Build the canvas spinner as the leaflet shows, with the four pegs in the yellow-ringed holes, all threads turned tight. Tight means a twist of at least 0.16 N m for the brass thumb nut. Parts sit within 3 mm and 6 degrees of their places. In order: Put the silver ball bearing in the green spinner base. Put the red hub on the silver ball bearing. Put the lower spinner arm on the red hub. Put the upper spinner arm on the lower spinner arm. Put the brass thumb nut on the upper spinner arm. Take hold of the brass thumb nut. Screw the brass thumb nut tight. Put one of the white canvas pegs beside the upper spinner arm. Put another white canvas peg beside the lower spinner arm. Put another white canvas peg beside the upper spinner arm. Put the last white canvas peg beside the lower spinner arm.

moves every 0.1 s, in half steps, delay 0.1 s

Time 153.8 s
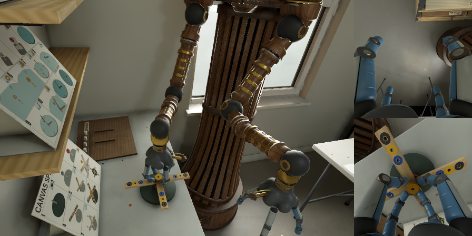C533 R492692418500600500422500438043t500469679i531500678m500531678r469500679e506634521 L601682367500600500415500552195t500610679i610500679m500390679r390500679e576624467

R500498502500404500500
R500498502500402500500
R502498502500402500500
R500498502500404500500
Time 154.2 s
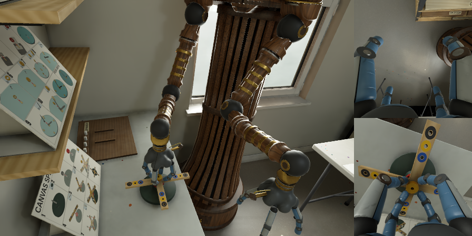C533 R492692418500600500486500401043t500469679i531500678m500531678r469500679e502633522 L601682367500600500415500552195t500610679i610500679m500390679r390500679e576624467

R500498502502404500500e468490496
R500498502502402500500
R500498502500402498500
R500498502500400498500
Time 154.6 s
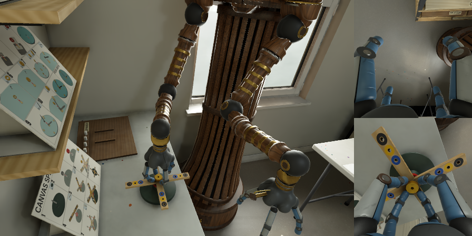C533 R492692418499600500558501418043t500469679i531500678m500531678r469500679e496632522 L601682367500600500415500552195t500610679i610500679m500390679r390500679e576624467

R502498504500398500500
R502498502500398500500
R500498502500398500500e460480495
R500498502500398500500
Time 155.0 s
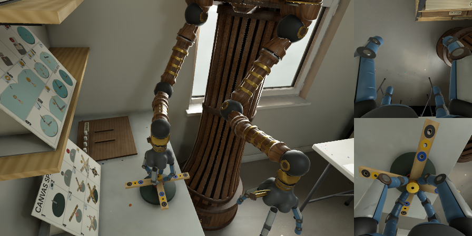C533 R492692418500600500599501484043t500469679i531500678m500531678r469500679e490630522 L601682367500600500415500552195t500610679i610500679m500390679r390500679e576624467

R500498502500400498500
R500498502500400498500
R500498502500398500500
R500496502500408500500
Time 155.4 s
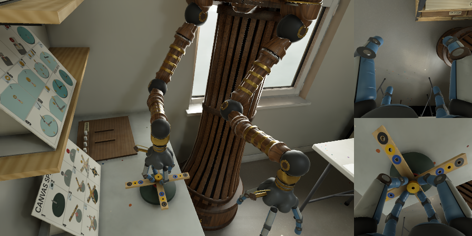C533 R492692418500600500581500559043t500469679i531500678m500531678r469500679e481625522 L600682367500600500415500552195t500610679i610500679m500390679r390500679e576624467

R500498504500446498500
R502498502
hold
hold
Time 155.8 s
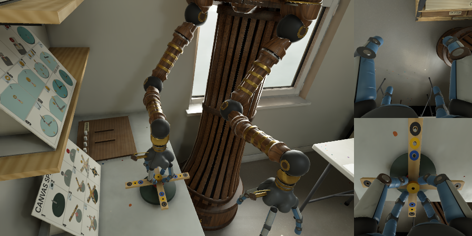C533 R492692418500600500548500588043t500469679i531500678m500531678r469500679e476622522 L600682367500600500415500552195t500610679i610500679m500390679r390500679e576624467

R502498502500502500500t500504499i498500500m500498500r503500500
R500498502500504500500t500506499i496500500m500496500r505500500
R500498502500506500500t500505500
R500498502500506500500t500504500i496500500m500496500r505500500
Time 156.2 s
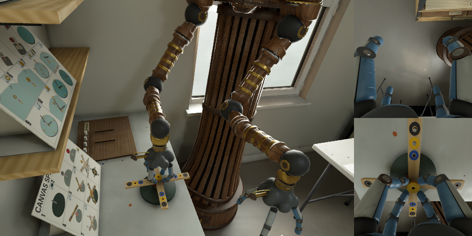C533 R492692418500600500549500587038t500472678i530500678m500530678r471500679e477622522 L600682367500600500415500552195t500610679i610500679m500390679r390500679e576624467

Rt500504500i496500500m500496500r505500500
R502498502498510500500t500505500i496500500m500496500r505500500
R502498502498548500500t500499500i496500500m500496500r501500500
R502500502500584500500t500502499i497501499m500497499r504499498
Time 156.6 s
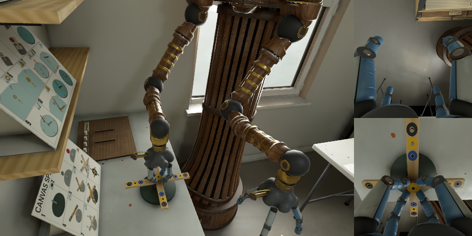C533 R492692418500600500554500584030t500476679i526499679m500526679r476500679e477623522 L600682367500600500415500552195t500610679i610500679m500390679r390500679e576624467

R502500502502598500500t500506496i492501495m500491495r510499494
R502500502500602502500t500511494i487501492m499487492r515499492
R502500500500602502500i486501493m499487493e531512494
R502498502500602500500
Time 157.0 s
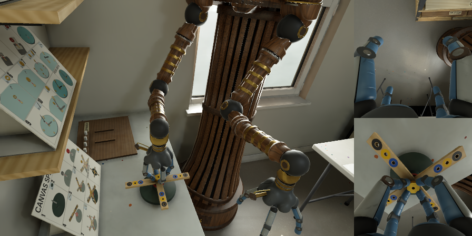C533 R492692418500600500596500528028t500477678i525499678m501525678r477501678e486628523 L600682367500600500415500552195t500610679i610500679m500390679r390500679e576624467

R502498502500602500500t500509496
R504498500500602502500
R504498500500602502500
R502498500500602500500
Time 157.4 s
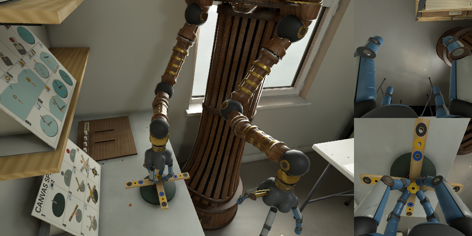C533 R492692418500600500587500451028t500476678i525499678m500524678r477500678e493631522 L600682367500600500415500552195t500610679i610500679m500390679r390500679e576624467

R502498500500602500500
R504498500500602500500
R504498500500600502500
R504498500500596502500e515502493
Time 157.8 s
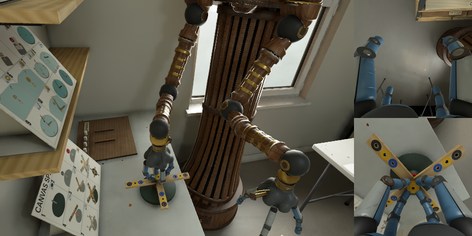C533 R491692418500600501526501403028t500476679i524499678m500524678r477500678e499633522 L600682367500600500415500552195t500610679i610500679m500390679r390500679e576624467

R504498500498596500500
R502498500498596500500
R502498500500596500500
R502498500500598500500t500510495i488502494r514498493
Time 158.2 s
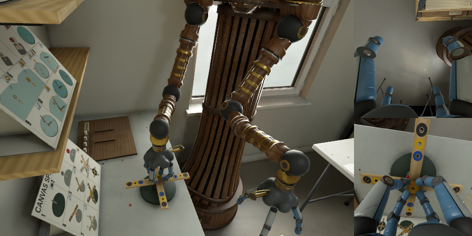C533 R492692418500600501453501412028t500476678i524499678m500524678r477500678e503634521 L600682367500600500415500552195t500610679i610500679m500390679r390500679e576624467

R502498498498598502500
R502498498498596502500
R502498500500596500500
R502498500500596500500
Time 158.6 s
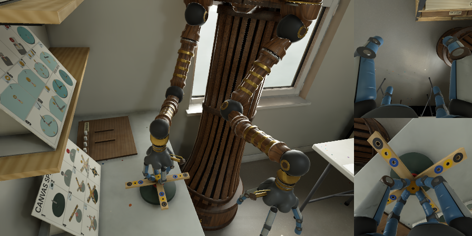C533 R492693418500600500405500469028t500477678i524500678m499524678r476500678e508635521 L601682367500600500415500552195t500610679i610500679m500390679r390500679e576624467

R502498500498596502500e506498494
R502498500498598502500
R502498500500598500500
R502498500500596500500i488500494
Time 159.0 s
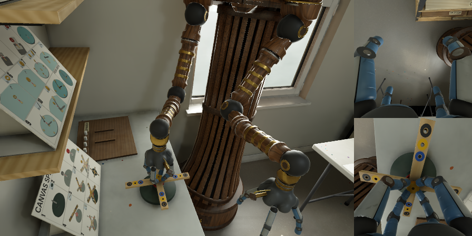C533 R492693418500600500409500542028t500477678i524500678m499524678r476500678e511635520 L601682366500600500415500552195t500610679i610500679m500390679r390500679e576624467

R502498500500596502500
R502498500500596502500
R500498500498584500500
R502498502498548500500
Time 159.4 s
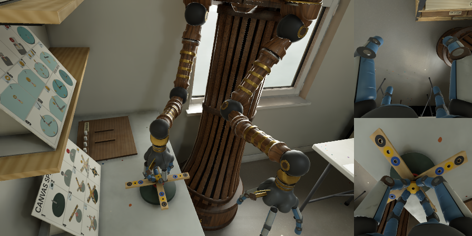C533 R492693418500600501463500593028t500477678i524500678m500525678r477500678e514635519 L600682367500600500415500552195t500610679i610500679m500390679r390500679e576624467

hold
hold
Rt500508496i488500494m499489495r512499494
R500498500500496500500t500504499i495500498m499495498r506499498
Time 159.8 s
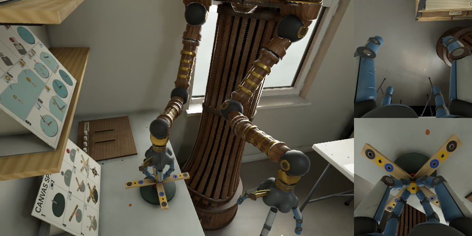C533 R492693418500600500483500599028t500477678i524500678m500525678r477500678e515635520 L600682366500600500415500552195t500610679i610500679m500390679r390500679e576624467

R500498500500494500500t500499500i501500500m500501500r499500500
R502498502500488500500
R502498502500456500500t500498500i502500500m501501500r499500500
R500498502500422500500t500498500i502499500m500502500r498500500
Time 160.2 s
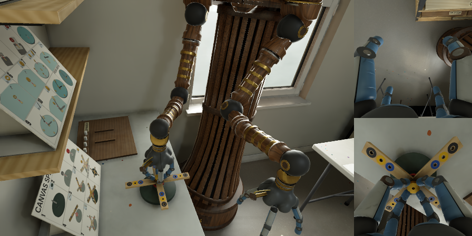C533 R492692418500600500478500598031t500476679i526500678m500526678r475500679e515635519 L601682367500600500415500552195t500610679i610500679m500390679r390500679e576624467

R500498502500406500500t500496500i503499500m501504500r496500500
R500500502500404500500t500495500i505499500m501505500r494500500
R500500502500404500500i503500500r494500500e478496498
R500498502500404500500m500501500r497500500
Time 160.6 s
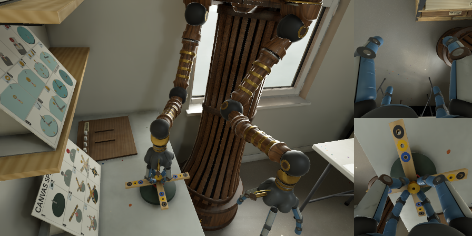C533 R492693418500600500422500563039t500472679i530500679m500530679r472500679e512635520 L601682366500600500415500552195t500610679i610500679m500390679r390500679e576624467

R500498502500404498500t500499500
R500498502500404498500
R500498502500404500500
R500498502500404500500
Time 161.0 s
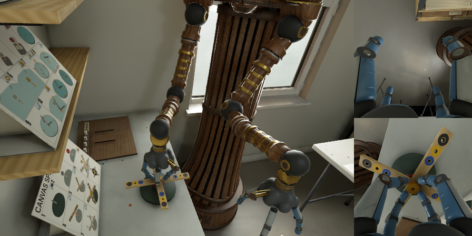C533 R492693418500600500400500493043t500469679i531500679m500532679r469500679e509635520 L601682366500600500415500552195t500610679i610500679m500390679r390500679e576624467

R500498502500404500500
R500498502500404498500
R500498502500404498500e474492498
R500498502500404500500
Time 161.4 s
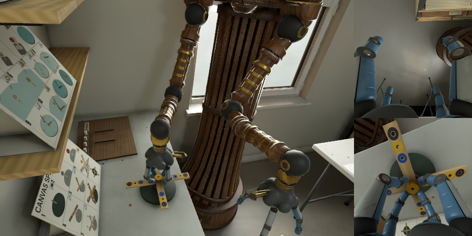C533 R492692418500600500432500427043t500469679i531500679m500531679r469500679e505634521 L601682367500600500415500552195t500610679i610500679m500390679r390500679e576624467

R500500502500404500500
R502500502500404500500
R500498504500404500500
R500496502500402500500
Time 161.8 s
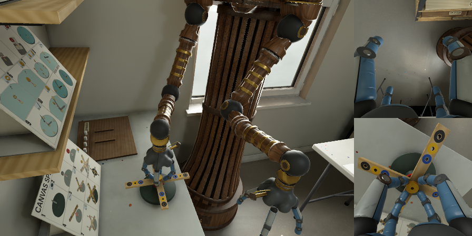C533 R492693418500600500501500400043t500469679i531500679m500531679r469500679e501633522 L600682367500600500415500552195t500610679i610500679m500390679r390500679e576624467

R500498502500400500500e466486495
R500500502500400500500
R500498502500400500500
R502498502500398498500
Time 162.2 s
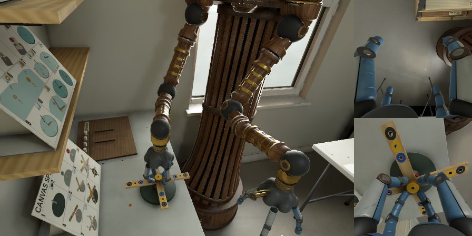C533 R492693418499600500570500429043t500469679i531500679m500531679r469500679e495631522 L601682367500600500415500552195t500610679i610500679m500390679r390500679e576624467

R502498502500398500500
R500498502500400500500
R500498502500400500500
R500496502500400500500e456478493
